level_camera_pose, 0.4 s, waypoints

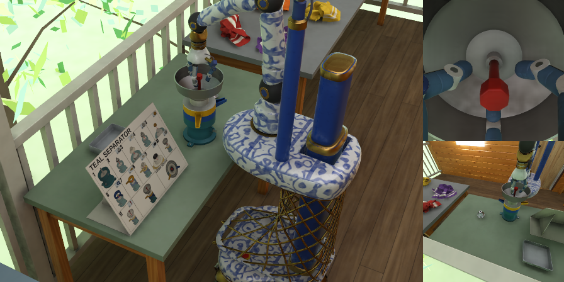R -44 1219 1856, 0 100 0, -98 0 -20, 52, tips 0 -34 147, 29 17 147, -29 17 147. Base. Camera 2242, 0 64 77, 100 -1 0
R489805714500600500402500480052t500500500i500500500m500500500 B500500500

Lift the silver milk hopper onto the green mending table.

R489817714500600500402500480052m500501500
